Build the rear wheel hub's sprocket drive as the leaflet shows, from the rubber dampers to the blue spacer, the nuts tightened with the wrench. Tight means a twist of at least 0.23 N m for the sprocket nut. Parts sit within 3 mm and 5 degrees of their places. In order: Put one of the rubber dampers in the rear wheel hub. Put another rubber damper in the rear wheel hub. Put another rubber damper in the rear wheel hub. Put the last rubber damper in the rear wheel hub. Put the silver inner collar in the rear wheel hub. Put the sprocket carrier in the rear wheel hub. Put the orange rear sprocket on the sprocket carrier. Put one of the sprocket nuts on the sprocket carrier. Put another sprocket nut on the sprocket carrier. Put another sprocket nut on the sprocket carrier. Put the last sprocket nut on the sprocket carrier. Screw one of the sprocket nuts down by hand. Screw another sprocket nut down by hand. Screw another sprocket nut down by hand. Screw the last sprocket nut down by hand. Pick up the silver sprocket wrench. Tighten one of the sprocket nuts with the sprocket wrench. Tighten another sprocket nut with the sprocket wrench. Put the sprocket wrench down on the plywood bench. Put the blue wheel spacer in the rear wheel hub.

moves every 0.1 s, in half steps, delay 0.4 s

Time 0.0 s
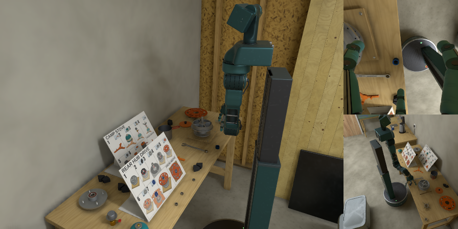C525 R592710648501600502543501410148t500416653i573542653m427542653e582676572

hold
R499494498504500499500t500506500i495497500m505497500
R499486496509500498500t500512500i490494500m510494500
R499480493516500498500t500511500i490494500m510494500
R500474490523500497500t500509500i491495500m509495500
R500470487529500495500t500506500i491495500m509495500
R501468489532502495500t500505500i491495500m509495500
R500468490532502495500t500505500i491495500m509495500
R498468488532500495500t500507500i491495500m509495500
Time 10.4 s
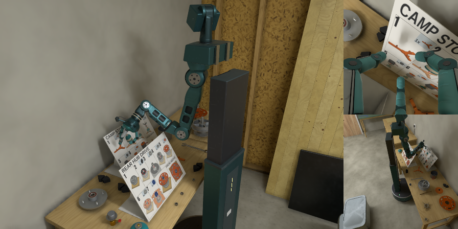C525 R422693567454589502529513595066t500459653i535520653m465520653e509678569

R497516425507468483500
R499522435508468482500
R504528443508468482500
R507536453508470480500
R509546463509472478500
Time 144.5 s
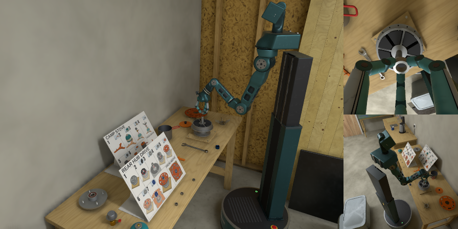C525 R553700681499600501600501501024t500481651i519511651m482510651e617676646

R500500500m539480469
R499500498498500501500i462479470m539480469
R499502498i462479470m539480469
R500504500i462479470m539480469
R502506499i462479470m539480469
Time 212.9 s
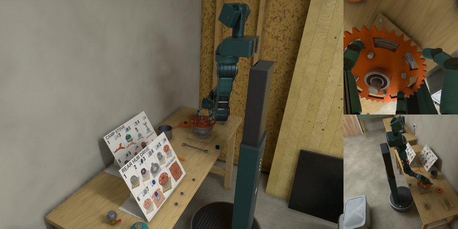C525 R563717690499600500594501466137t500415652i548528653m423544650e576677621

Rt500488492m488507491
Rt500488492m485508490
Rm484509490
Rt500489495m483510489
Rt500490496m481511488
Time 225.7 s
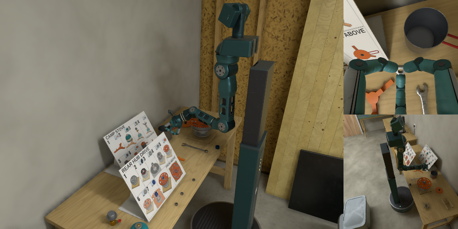C525 R494720653453582532587537532013t500485635i513507635m487507635e579680590

R580462556492534494500
R580464553489534492500
R579468548484534491500
R578476542483534490500
R576482538480532490500
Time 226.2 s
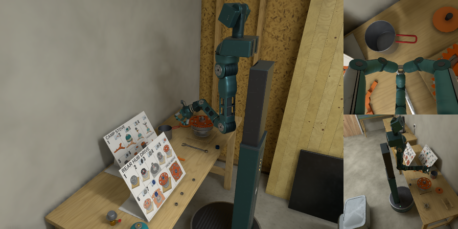C525 R516708669466585541593537502013t500485635i513507635m487507635e578680587

R574486531478530489500
R573490526477530491500
R572494523477528491500
R570500519474526491500
R568506515473526493500
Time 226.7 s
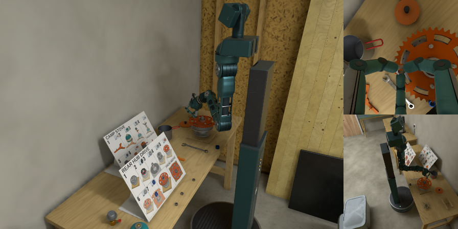C525 R538702680484593533591527468013t500485635i513507635m487507635e574680596

R566512511475526494500
R561522508476524495500
R555532506478522496500
R536534501485514497500
R520532500492506497500
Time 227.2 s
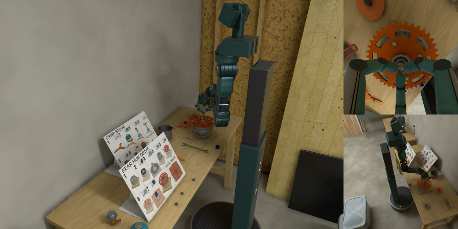C525 R557703684496599513581511442013t500485635i513507635m487507635e574679608

R507520500497502498500
hold
hold
hold
R500500500
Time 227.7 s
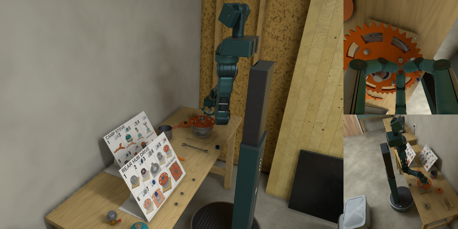C525 R566711684499600500573501432013t500485635i513507635m487507635e575679611

R498502499
R498504499t500503500i495496497m505496497
R498508499498502499500
R500510500
R500510500500500500500
R500510500
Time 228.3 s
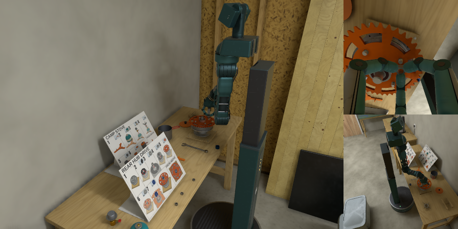C525 R566712685499600501574501432013t500485635i513507635m487507635e575679611

R500508500
R500508500t500503497i495496496m505496496
R500510500i495496496m505496496
R500510500i495496496m505496496
R500510500i495496496m505496496
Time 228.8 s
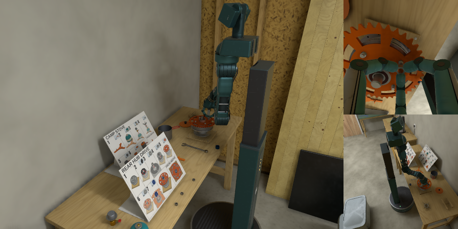C525 R566714685500600500573500432013t500485636i513507635m487507635e575679610

R500510500i495496496m505496496
R500510500i495496497m505496497
R500508500i495496497m505496497
R498506499i495496497m505496497
R500500500i495496497m505496497
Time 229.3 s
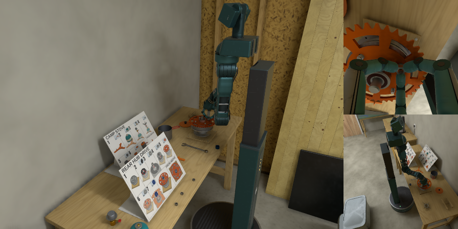C525 R566717685500600500573500432013t500485635i512507635m487507635e575679610

Rt500503499i495496497m505496497
Ri495496497m505496497
Ri495496497m505496497
Ri495496497m505496497
Ri495496497m505496497
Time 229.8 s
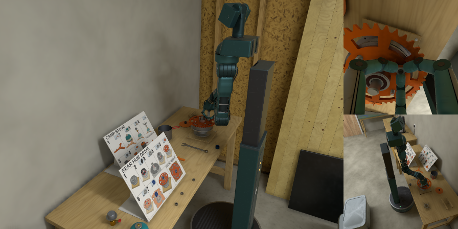C525 R566718685500600500573500432013t500485635i512507635m487507635e575679610

Ri495496497m504496497
R498502499t500501499i498498498m502498498
Rt500499500i499500500m501500500
Ri501500500m499500500
Rt500498500i501501500m498501500
Rt500498500i502501500m498501500
Rt500497500i503502500m497502500
hold
Rt500498500
Ri501501500
Rt500499501i501501501m499501501
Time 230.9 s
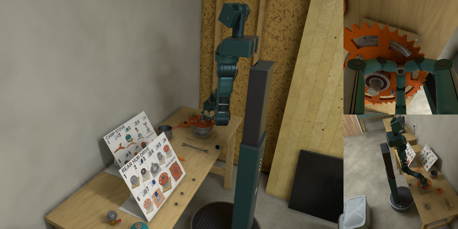C525 R566718684500600500573500432019t500482636i515509636m485509635e575679609

Rt500499501
R500498500
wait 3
R500492500
R500484500
R500480500
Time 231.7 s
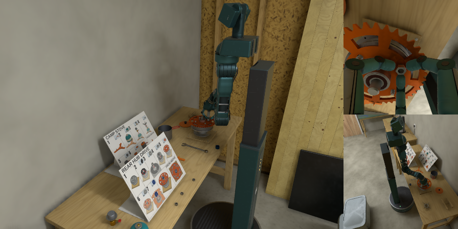C525 R566718684500600500573500432024t500480636i517510636m483510636e574679609

R500476500t500498500i502501500m498501500
R494458501502498501500
R483440500504494501500t500498500i502501500m498501500
R458436499510484500500
R434446496516476502500
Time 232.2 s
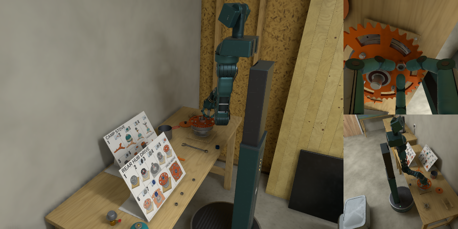C525 R566713684500600500573500432025t500479636i518510637m482510636e575679611

R419468493519470504500
R415488488519468504500
R414502482520468507500
R415510478520468507500
R417514472519468509500
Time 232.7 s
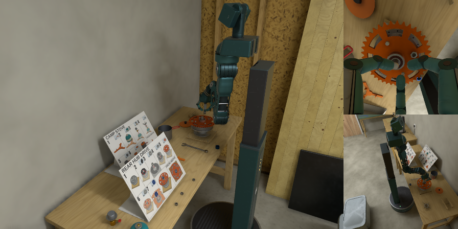C525 R553699684497599512584509446029t500477636i520511637m480511636e573679612

R416516466517468510500
R418516460516466509500
R419514456516466509500
R422510448515466511500
R425508440513464509500
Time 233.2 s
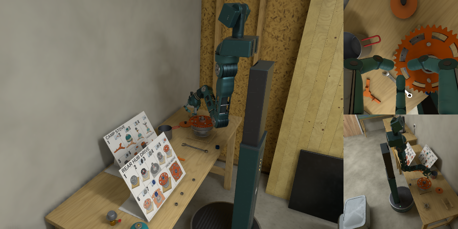C525 R529702678486595527595521476029t500477636i520511637m480511636e572680602

R427504434511464508500
R430500427510464507500
R437494420507464508500
R444490414505462506500
R453486409505462504500
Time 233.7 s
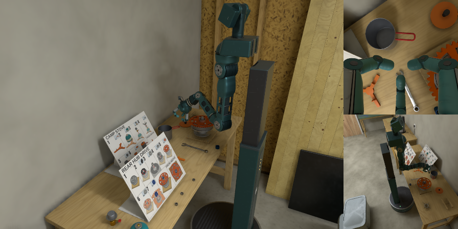C525 R507704663469590532595529512029t500477636i520511637m480511636e575680594

R462482403503462502500
R473480398502460501500
R483478398501462498500
R495478398500462497500
R505482398499462494500
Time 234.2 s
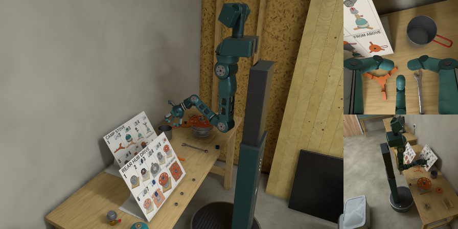C525 R492701638456586524584530545029t500477636i520511637m480511636e578680592

R516486400499462492500
R523492403498462489500
R529500405499464487500
R533508410499464487500
R538518414499464484500
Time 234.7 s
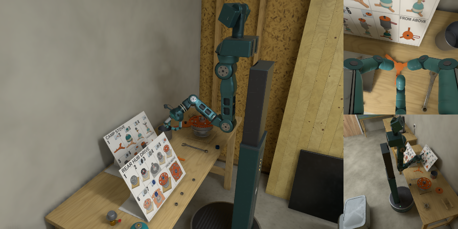C525 R491695610453588509564527573029t500477636i520511637m480511636e582680592

R538528417499466482500
R539536419501466481500
R540544421503466480500
R541552423504466481500
R541560426504468481500
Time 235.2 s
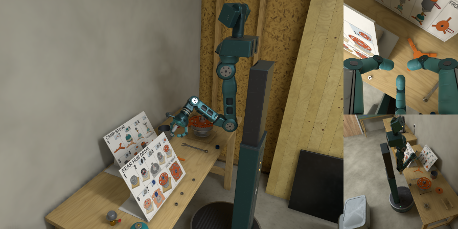C525 R500699585465593495539519590029t500477636i520511637m480511636e585679594

R546566430507468480500
R547572433507468480500
R546576437507470483500
R546580444509474484500
R541582453508478486500
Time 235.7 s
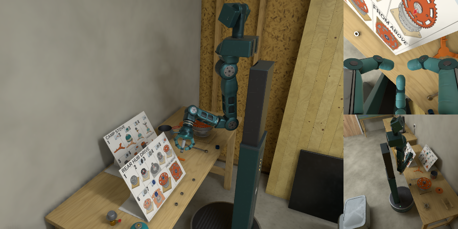C525 R513714563484598493511509599029t500477636i520511637m480511636e585679599

R533578465507482490500
R521564478505488494500
R510544490
R505522496
hold
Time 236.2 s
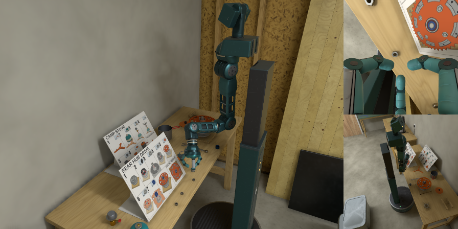C525 R525736549498600500488500599029t500477636i520511637m480511636e581680600

hold
R499500502
R499502502
R500514500
R500526500
